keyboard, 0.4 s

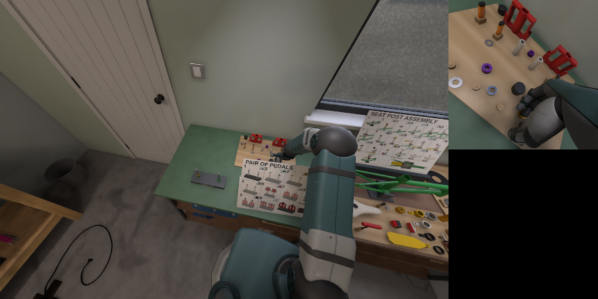R 335 820 500, -9 94 -33, 24 34 91, 31, tips 15 23 124, 24 71 126, 6 68 124. Base. Head 25 52. Camera 858, 0 79 62, 100 0 0

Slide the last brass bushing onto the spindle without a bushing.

> d22 f2 w20 i4 e2 l2 z2 middle 0 1 1
